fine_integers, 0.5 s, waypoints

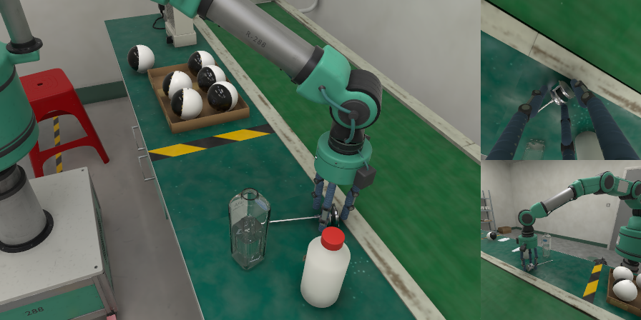R 646 774 27, 0 -1 -100, 31 95 -1, 58. Camera 1111 380 689, -70 28 -66, 36 93 1
64569,77430,2704,-4949,-30986,104,5838

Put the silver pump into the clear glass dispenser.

64549,77365,3150,-4952,-30995,68,3434
